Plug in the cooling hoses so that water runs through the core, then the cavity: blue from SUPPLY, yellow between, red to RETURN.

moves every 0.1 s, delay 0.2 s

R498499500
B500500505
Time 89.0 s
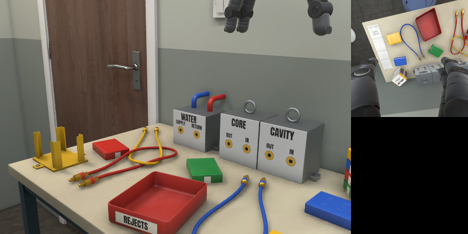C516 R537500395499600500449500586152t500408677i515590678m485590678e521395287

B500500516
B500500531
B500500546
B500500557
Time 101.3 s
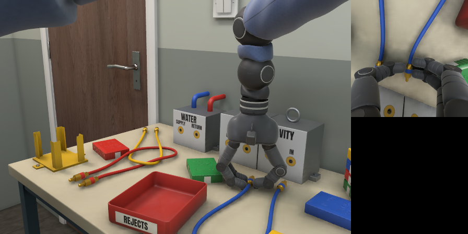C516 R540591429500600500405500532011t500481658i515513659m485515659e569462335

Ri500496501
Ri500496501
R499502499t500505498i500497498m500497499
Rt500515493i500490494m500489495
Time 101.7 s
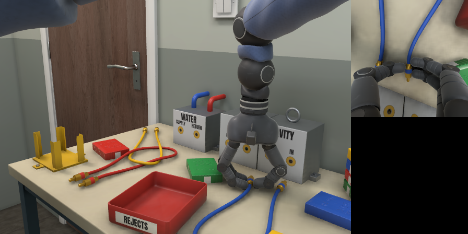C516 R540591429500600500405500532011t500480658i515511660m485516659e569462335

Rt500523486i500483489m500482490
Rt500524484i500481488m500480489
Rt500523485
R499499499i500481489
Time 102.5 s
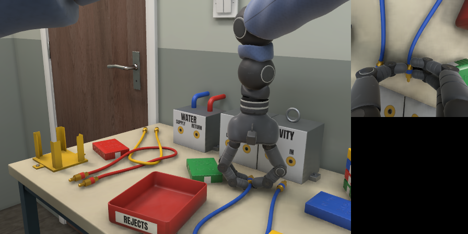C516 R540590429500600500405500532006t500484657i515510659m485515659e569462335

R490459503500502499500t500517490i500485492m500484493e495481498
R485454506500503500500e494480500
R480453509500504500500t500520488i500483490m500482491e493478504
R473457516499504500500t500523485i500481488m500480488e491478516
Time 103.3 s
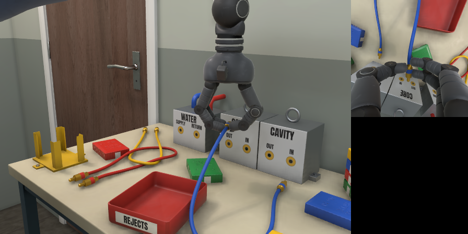C516 R525558438501600500408500540006t500484658i515510660m485515660e562443340

R462496537500504500500t500523485m500479488e484496545
R465504539500506500500t500520487i500482490m500482490e484503547
R467509540500506501500t500518489i500484491m500484491e484508547
R470515540501507501500t500519488i500483490m500483491e485512545
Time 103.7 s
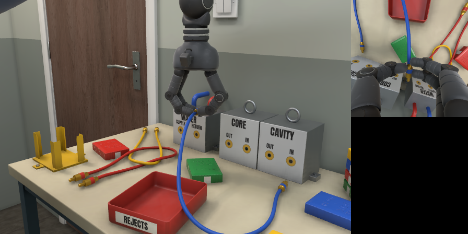C516 R508555454501600500411501545006t500484658i515510660m485515660e553434359

R474518540501508500500t500522486i500481488m500481489
R478522537501508500500t500524484i500479487m500479488
R482524534501508500500t500525483i500478486m500478487
R486525529502508499500
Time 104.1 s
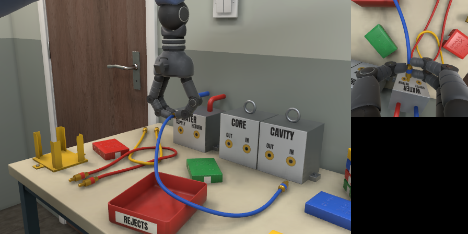C516 R496562472500600499417501555006t500484658i515510660m485515660e545438381

R490525525502507499500e491520525
R494523519502506500500e493517519
R496519514502505500500e497516513
R499513508501504499500
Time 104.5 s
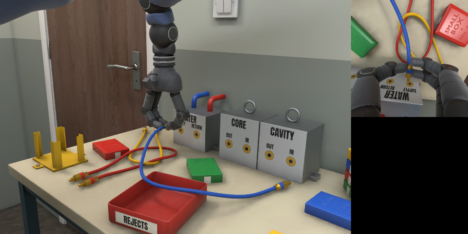C516 R491574484501600500423501564005t500484658i515510660m485515660e539446396

R499507504501503499500
Rt500523484i500479487m500479488
R499499500t500520487i500482489m500481490
Rt500518489i500484491m500483491
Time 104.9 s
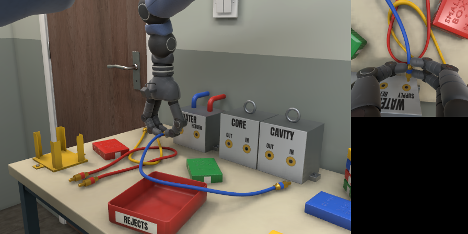C516 R491579488501600500427501568005t500484658i515510660m485515660e537451400

hold
hold
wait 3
R502499502
R505500505500501500500
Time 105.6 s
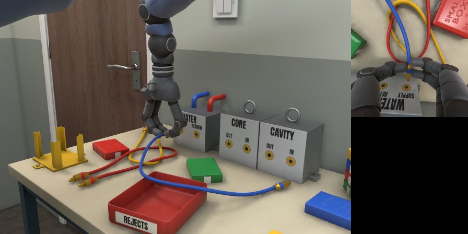C516 R491580488501600501427500568006t500484658i515510661m485515660e537451400

R507500507
R508500508500501500500
R508499507
R505499506
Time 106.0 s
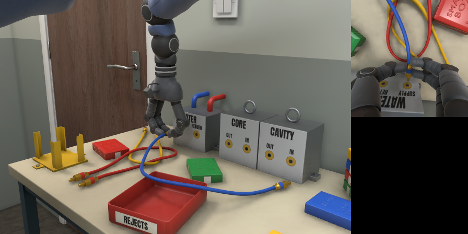C516 R493580489501600501428500569006t500484658i515510661m485515660e537452400

R504498506
R505498506
R506498507t500520487i500482489m500483490
R508498508t500522485i500480488m500481489
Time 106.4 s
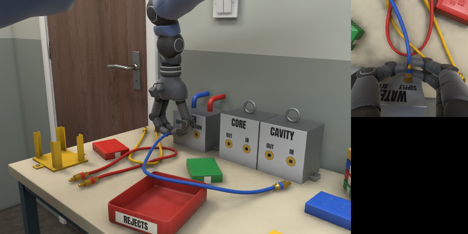C516 R496580493501600501428500570006t500484658i515510661m485514660e537453401

R508498508t500524483i500479486m500479487
R508498509t500525482i500478485m500478486
R507498508
Rm500479487
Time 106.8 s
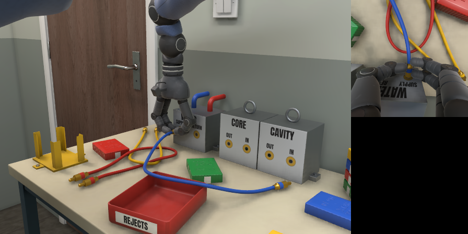C516 R498580495501600501428500569005t500484658i515510661m485514660e537453402

hold
hold
R502498502
R499498499e500498499
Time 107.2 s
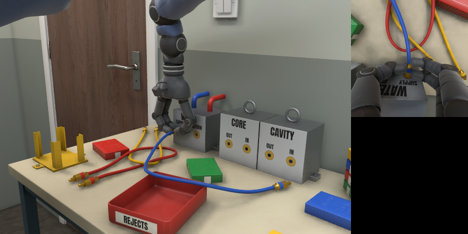C516 R498580495501600501428500569005t500484658i515510661m485514660e536453402

R498498499
R498498499
hold
hold
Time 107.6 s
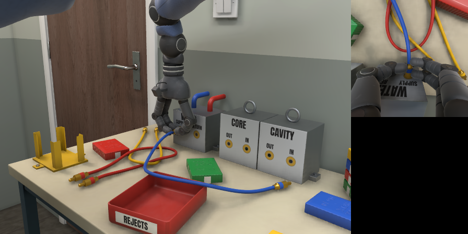C516 R498580495501600501428500569005t500484658i515510661m485514660e536452402

Rt500522485i500480487m500481489
Rt500512492i500492493m500490494
R497493498t500499498i500505498m500502499
R495487495t500495500i500509499m500506500
R493478490t500494501i500509499m500506500
R495472485500501500500i500506501
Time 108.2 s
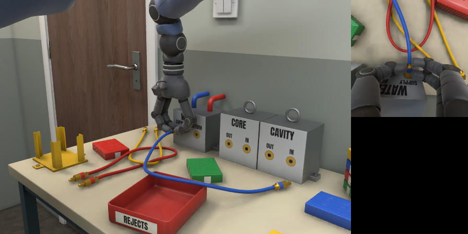C516 R498579494501600501428500569008t500483658i515513660m485515659e537452402

R505476474500502500500t500498501m500501501e511486477
R516482463500503500500
R526490457499504500500
R532496456499504500500t500501500i500499500e526501458
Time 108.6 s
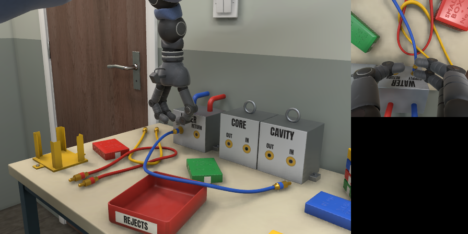C516 R498569487501600502429500571019t500478659i515520660m485520660e540445394

R534500456499505501500e525502456
R535501457499505501500e524504454
R537501459499505500500e521506456
R539501460499506500500e519507456
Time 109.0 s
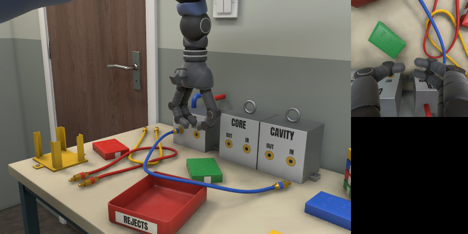C516 R511567468501600501434499575018t500479659i515520660m485520661e551444374

R539502461499506500500e518508455
R539502461499506500500e516509455
R539504461499506500500e514510456
R538507462499505499500e512512459
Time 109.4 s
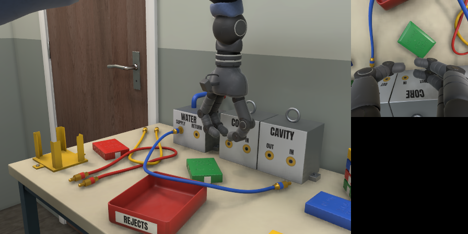C516 R529569450500600501441499581018t500479659i515519660m485519661e560446352

R534511465499504499500e510513464
R529514470499504500500e509515468
R523515477500503500500e506514478
R516515483500502499500
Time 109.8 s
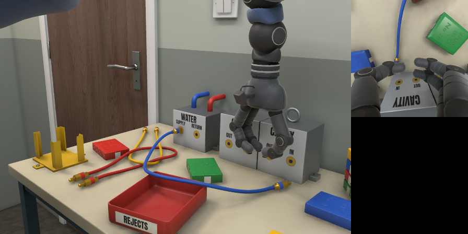C516 R547573431500600500448500585018t500479659i515519660m485519661e566451333

R509511489
R504506494499501499500
R501501498
R499499499
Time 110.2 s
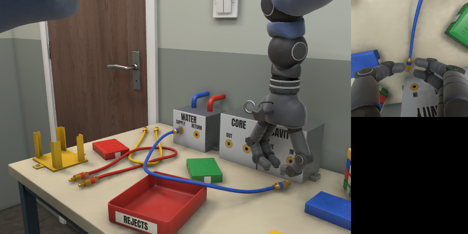C516 R554580424500600500450500587018t500479659i515519660m485519661e568456325

hold
hold
hold
hold
hold
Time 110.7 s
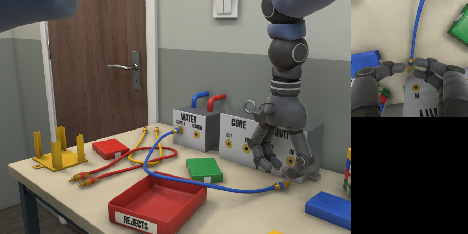C516 R554580424500600499451501587018t500479659i515519660m485519661e568456325

R499503501t500498500i500502500m500502500
R499508502
R499514503i500502500
R499518503
R499517502
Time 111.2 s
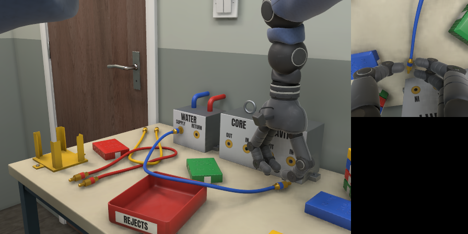C516 R555583425500600499451501587021t500478659i515521660m485521661e568457326

R500513501e502507502
R499509500e501504502
R498505500
R499502499m500501500
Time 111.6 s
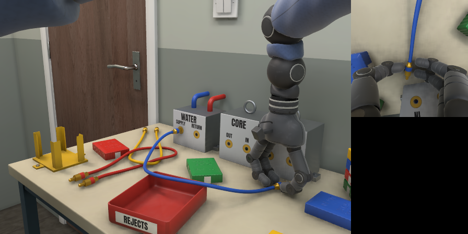C516 R555591425500600499451501587022t500477659i515521660m485521661e569461329

R499502499
hold
Ri500501501
Rt500504501i500497501m500497501
Ri500496501m500496501
Rt500504501
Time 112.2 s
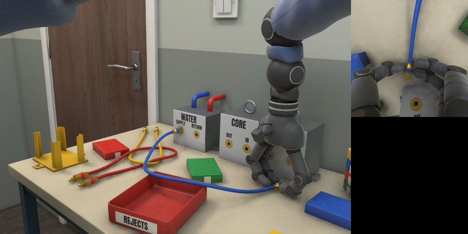C516 R555591426500600500451500587021t500477658i515521659m485521659e569461329

Rt500503500i500496500m500495500
Rt500503500i500496500m500495500
Rt500498500i500496500
Ri500496501m500501501
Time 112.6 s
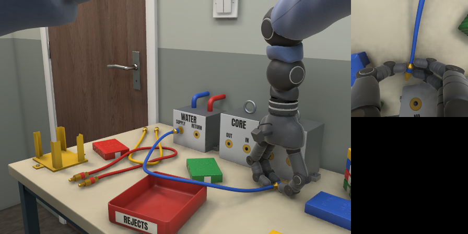C516 R555591426500600500451500587013t500482658i515517659m485517660e569461329

Ri500496500
Ri500496501
R499502499500500500500i500496501
Ri500496501
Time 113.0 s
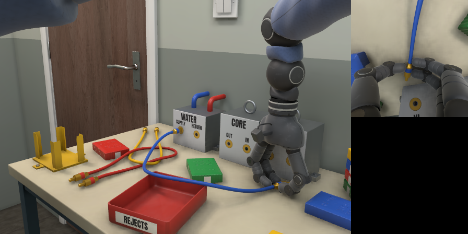C516 R555591426500600500451500587012t500480658i515514659m485515660e569461329

Rt500505499i500498499m500497499
R499502498t500515493i500491495m500489495
Rt500523486i500484490m500482490
Rt500524484i500480488m500480488
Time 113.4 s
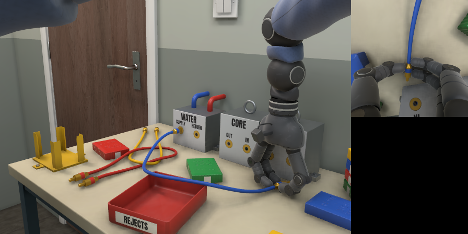C516 R555591426500600500451500587011t500480658i515512660m485515660e569461329

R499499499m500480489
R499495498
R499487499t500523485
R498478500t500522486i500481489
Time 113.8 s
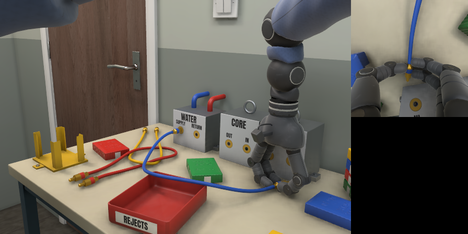C516 R555591426500600500451500587006t500484657i515512659m485514659e569461329

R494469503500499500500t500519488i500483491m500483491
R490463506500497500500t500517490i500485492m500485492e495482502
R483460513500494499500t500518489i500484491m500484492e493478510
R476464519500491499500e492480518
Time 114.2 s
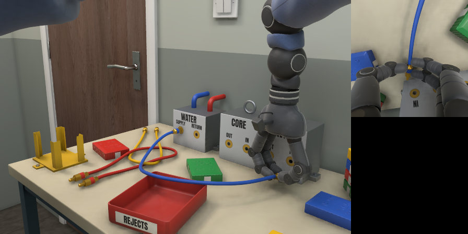C516 R554583426500600500450500587005t500484657i515511660m485513659e569458327

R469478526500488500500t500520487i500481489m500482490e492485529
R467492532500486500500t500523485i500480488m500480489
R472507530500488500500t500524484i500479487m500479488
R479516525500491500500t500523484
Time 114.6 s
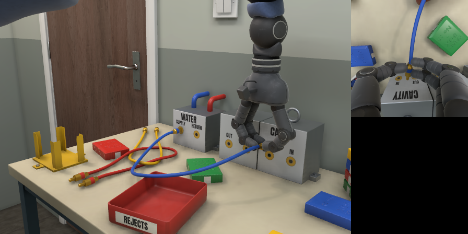C516 R544569434501600501439500579005t500484657i515511660m485513659e565448334

R487519517500494500500
R492517511501497500500t500524483i500478486m500478487e499510515
R496512507e499507510
R498506504501499500500
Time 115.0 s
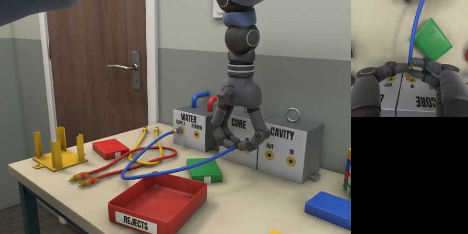C516 R535575446501600500428501569005t500485658i515511660m485513660e563450349

R498502502t500523484i500479487m500479488
Rt500520487i500482489m500481490
Rt500518489i500484490m500484491
hold
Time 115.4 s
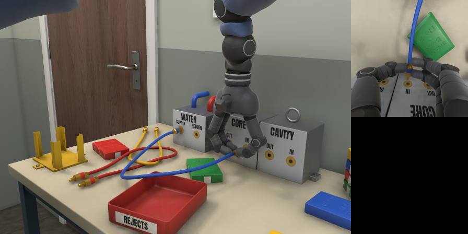C516 R534579448501600501427500568005t500485658i515511660m485513660e562451352

hold
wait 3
R499499500501500498500
R500499501502499497500
R500499502503497496500
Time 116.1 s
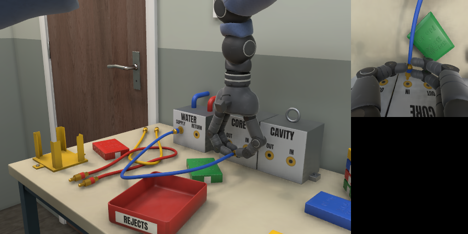C516 R534579448501600501427500568005t500484658i515511661m485513660e562451352

R500500501504497495500
R500500501504498496500
R500499501503499498500
R499498501502499499500
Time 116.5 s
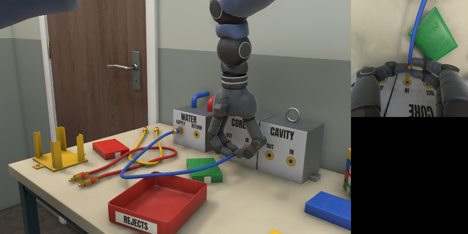C516 R535580449507600506425501566005t500484658i515511661m485513660e563451351

hold
hold
hold
hold
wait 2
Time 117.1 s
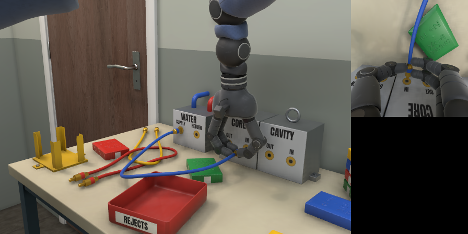C516 R535580449508599509424501565005t500484658i515511661m485513660e563452350

R501499501
R503500504
R504500505
R504499505
R504498506
R505498506t500519488i500482490m500483491
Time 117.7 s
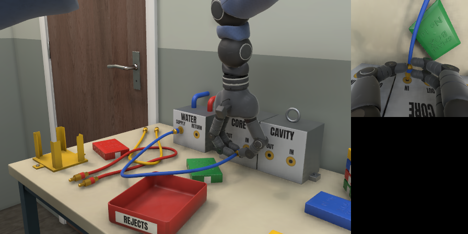C516 R537581451508599509424501565005t500484658i515511661m485513660e563452350

R506498508t500521486i500481488m500481489
R507498508t500524484i500479487m500479488
R508497509t500525483i500478486m500478487
R508497509
